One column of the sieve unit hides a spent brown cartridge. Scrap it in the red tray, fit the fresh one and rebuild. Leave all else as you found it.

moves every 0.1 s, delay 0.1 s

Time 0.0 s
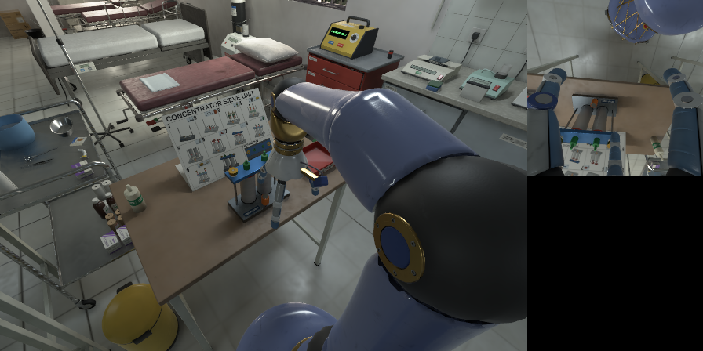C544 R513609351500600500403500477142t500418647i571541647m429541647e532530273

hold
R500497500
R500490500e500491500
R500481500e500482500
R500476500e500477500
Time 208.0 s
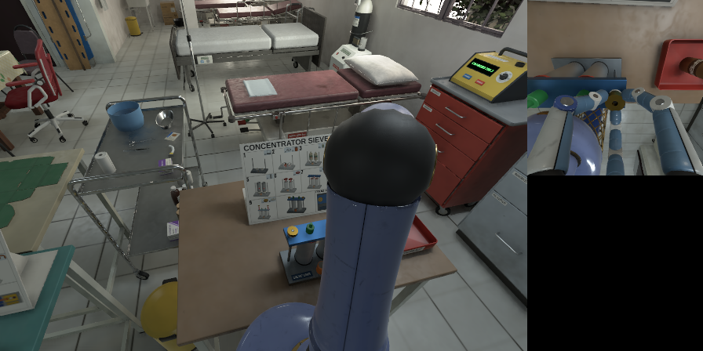C544 R564639357500600500588500452024t500480646i518509646m483511646e527535297

R500500499500535500500t500503499i496498499m503498499
Rt500499500i501500500m500501500
R500500500500500500500t500499500i501501500m499501500
R500500500500494500500t500499500i501501500m498501500
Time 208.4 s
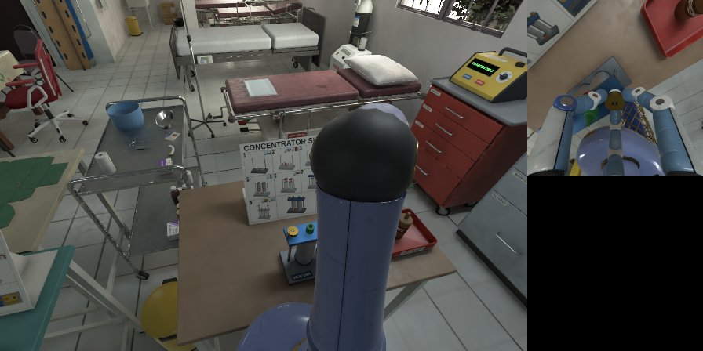C544 R564639357500600500560500420027t500478646i519509647m482511646e525536298

R500496500500474500500t500498500i502501500
R500491500500452500500t500497500i502501500m498501500
R500487500500441500500t500498500
R500487500500439500500i502502500m498501500
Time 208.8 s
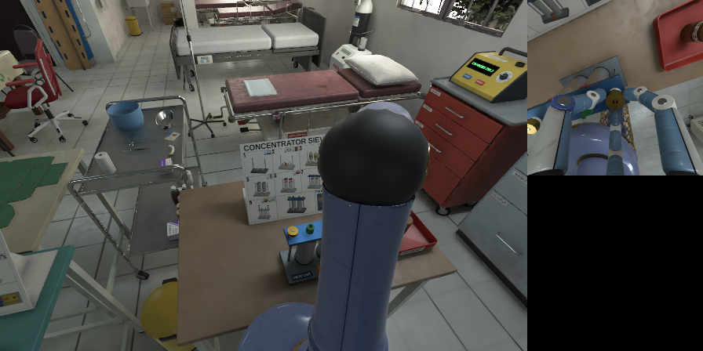C544 R564636357500600500590500457032t500476646i521511647m480512646e529534295

R500492500500439500500t500499500m498501500
R500497500500440500500
R500500500500440500500t500499500i501501500m498500500
R500500500500439501500
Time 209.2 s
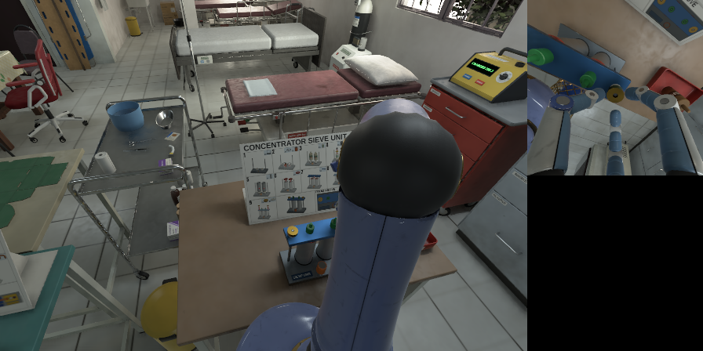C544 R564633357501600500590499543035t500474646i523512647m478513646e531534292

R500500500500439501500t500499500
R500500500500439500500
R500500500500439500500
R500499500500439500500
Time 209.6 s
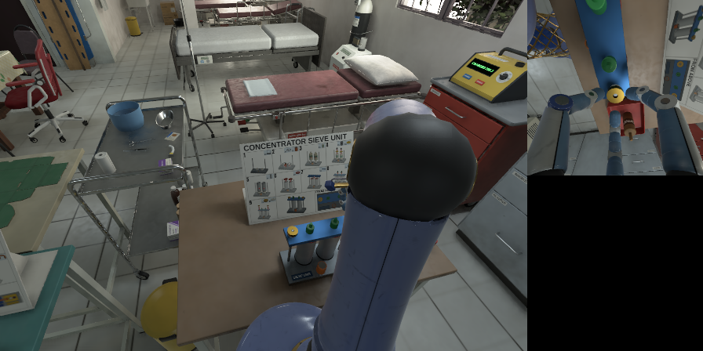C544 R564633357500600500522500597037t500474646i523513647m477513646e533533291

R500500500500440500500
R500500500500439500500
R500500500500439500500
R500500500500439500500
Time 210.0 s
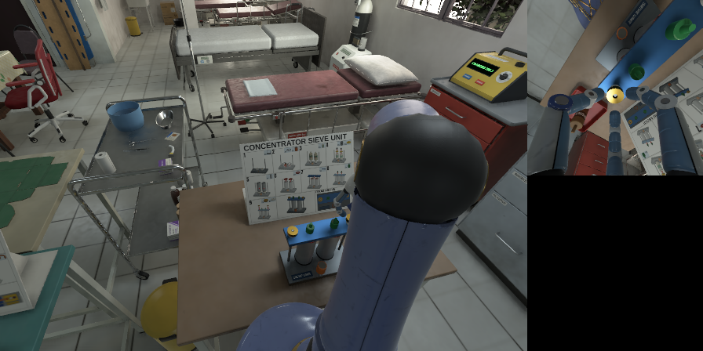C544 R564633357500600500438500578037t500473646i523513647m477513646e535533291

R500505500500440500500
R500511500500440500500
R500512500500439500500
R500510500500443500500t500502501i497499500m502499501
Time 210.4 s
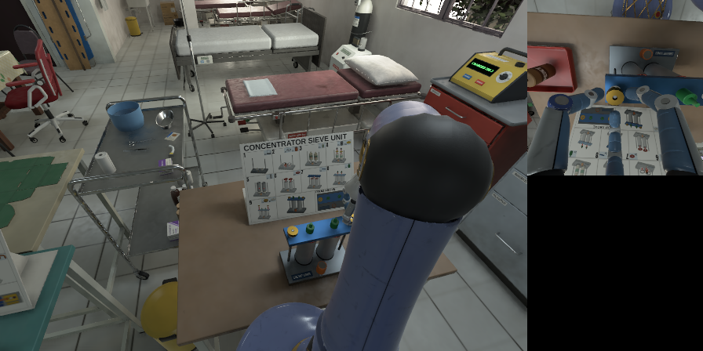C544 R564636357500600500400500502037t500473646i523513647m477513646e536534292

R500505500500465500500t500504501i495498500m504498501
Rt500505500m504498500
R500500500500500500500t500506500i496497500m505497500
R500500500500507500500t500505498i495497498m505497498
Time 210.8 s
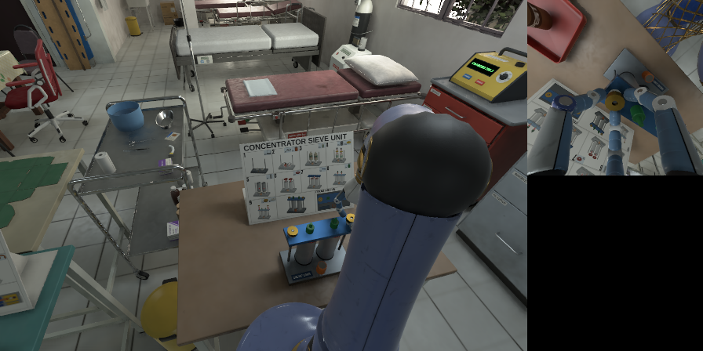C544 R564638357500600500408500460029t500478647i519511647m480511647e536534293

R500500500500527500500t500508496i490494495m511494495
R500500500500548500500t500512494i485492492m515491492
R500499500500558500500
R500499500500560500500e493500502
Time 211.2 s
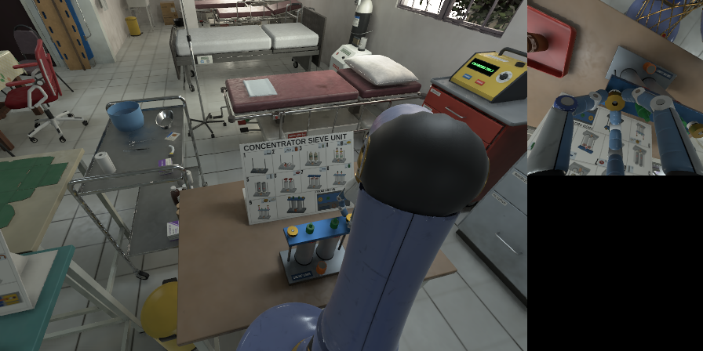C544 R564639357500600500400500507024t500480646i518509646m483511646e536534293

R500499500500561500500
R500499500500561500500i485494493m513490493
R500499500500562500500
R500499500500561500500
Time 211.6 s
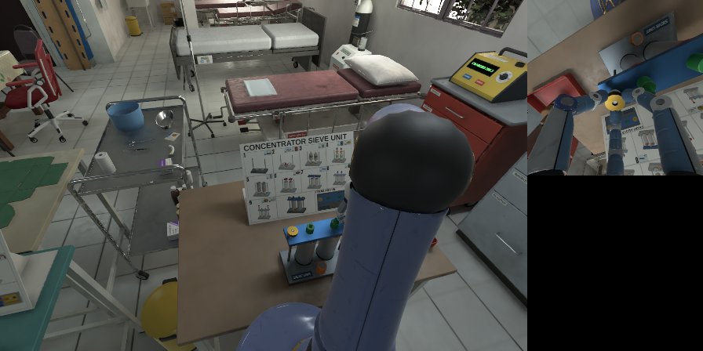C544 R564639357500600500443499582024t500480646i518509646m483511646e533534294

R500499500499561500500
R500499500499561500500
R500499500500561500500
R500499499500560500500
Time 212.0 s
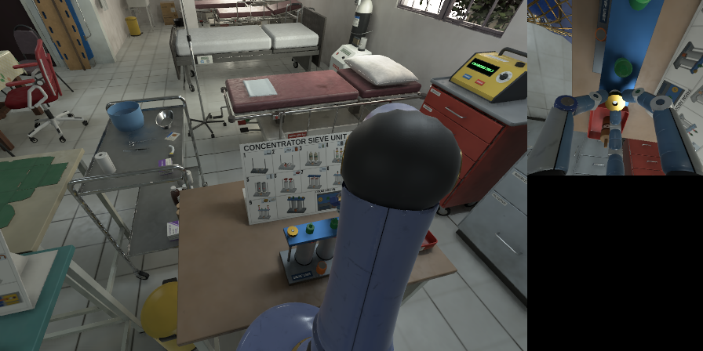C544 R564639357500600500529500596024t500480646i517509646m483510646e531535295

R500499499500560500500
R500499499500561500500e490502504
R500499499500561500500
R500499500499561500500
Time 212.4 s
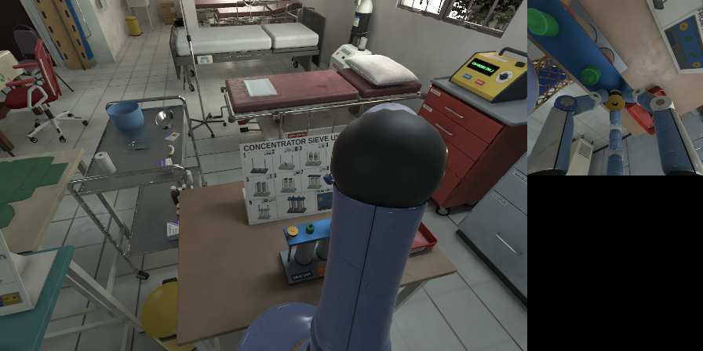C544 R564639357500600500593500538024t500480646i517510646m483510646e528535297

R500500499499561500500
R500500499500561499500
R500499499500561499500
R500499500500557500500t500508497i488496495m509492495
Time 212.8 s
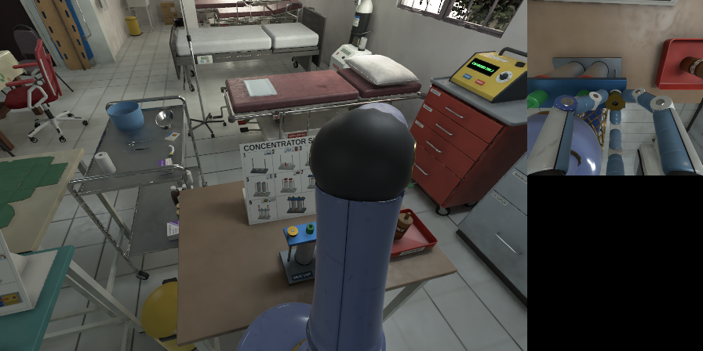C544 R564639357500600500587500452024t500480646i517509646m483510646e523536299

R500500500500535500500t500503499i496499499m503497499
Rt500499500i501500500m500501500
R499499499500500500500t500499500i501500500m499501500
R500500500500498500500t500498500i501501500m499501500
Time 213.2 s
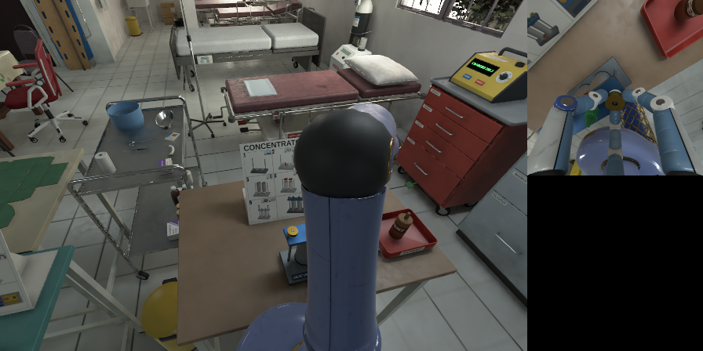C544 R564639357500600500560500420027t500478646i519510647m482511647e522537300

R500500500500498500500t500498500i501501500m498501500
Rt500497499i503502499m497501499
Ri502502500
Rt500499500i502501500m498501500
